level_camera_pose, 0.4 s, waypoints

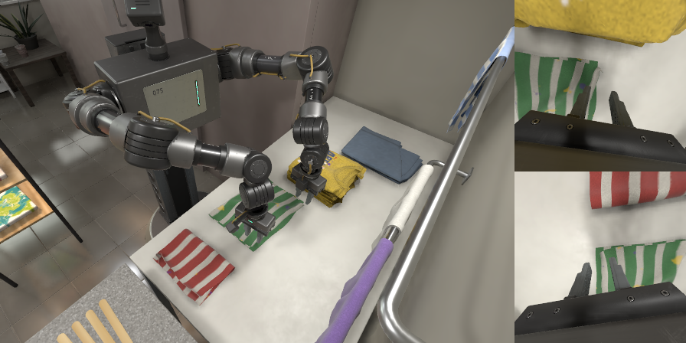R 19 749 450, 0 100 0, -83 0 55, 33. L 194 747 606, 0 100 0, 69 0 -73, 34. Base. Camera 1649, 3 72 70, 100 -4 0
R505687362500600500417500555033 L548687402500600500569500427034 B500500500

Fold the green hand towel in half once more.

R490685373504600496402504521036 L540685395500600500539500408037
